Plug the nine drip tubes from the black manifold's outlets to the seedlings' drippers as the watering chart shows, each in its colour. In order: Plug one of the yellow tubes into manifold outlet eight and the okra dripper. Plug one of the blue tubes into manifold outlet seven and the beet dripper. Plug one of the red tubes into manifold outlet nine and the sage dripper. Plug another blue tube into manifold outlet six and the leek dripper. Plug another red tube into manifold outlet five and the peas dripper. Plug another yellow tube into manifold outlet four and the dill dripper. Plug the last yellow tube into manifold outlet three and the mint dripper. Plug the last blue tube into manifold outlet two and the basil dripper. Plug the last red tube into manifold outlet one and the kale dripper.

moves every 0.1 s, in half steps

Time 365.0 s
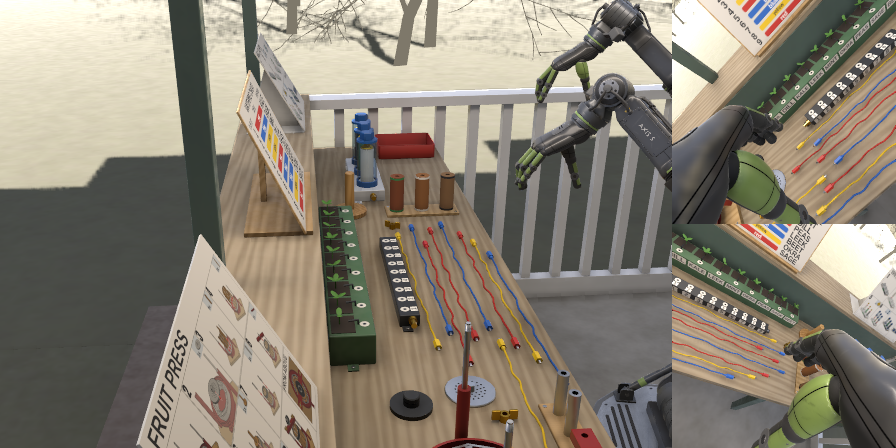C523 R640602693501600500401501517096t515488623i521606624m504606625r487607622l472604602e696564759 L608625604501600500599499484093t515512623i519394624m504414623r488405623l472400605e672618551

Li495500500m502552456r502563458l507561486
Lm502530460r502544447l506556457
Lm501509477r502516459l505528452
Lm501503491r501502485l501504470
Lm500500494r500500498l500499493
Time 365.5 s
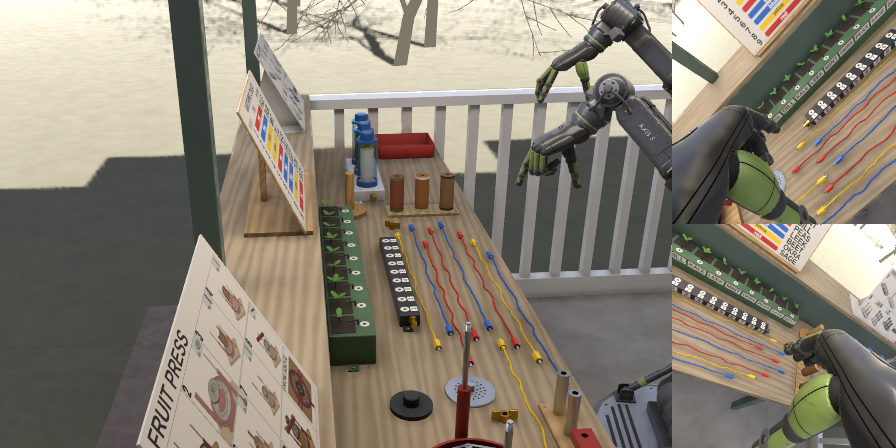C523 R640602693501600500401501517096t515488623i521606624m504606625r487607622l472604602e696564759 L608625604501600500599499484071t515512623i515395624m506457578r490460569l479461561e672618551

Lr500500498l500500498
Lr500499497
Ll500500498
Lr500500498
hold
Ri498500500m500487500r500495501
Ri496500500m500461491r500472499l501485506
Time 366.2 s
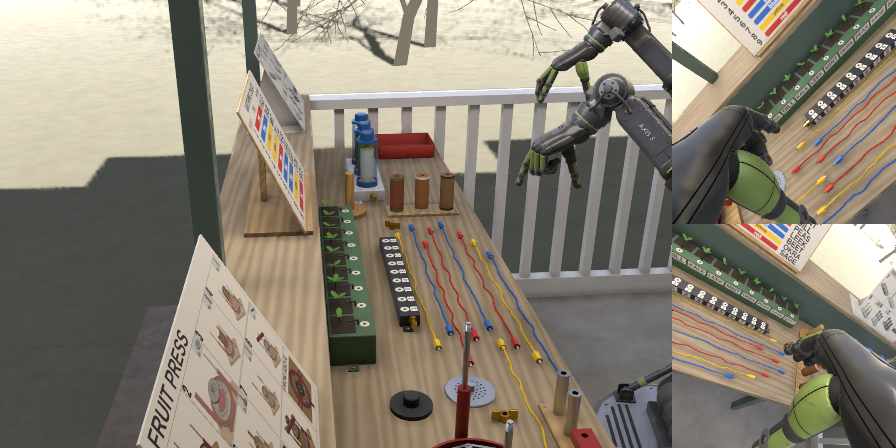C523 R640602693501600500401501517096t515488623i521606624m504606625r487607622l472604602e696564759 L608625604501600500599499484072t515512623i515395624m506456574r490460566l479461560e672618551

Ri495500500m501443468r501440477l505454502
Rm502452453r502440452l507436478
Ri498500500m502475459r504464447l506451454
Rm501494478r502491466l504479458
Rl501499476
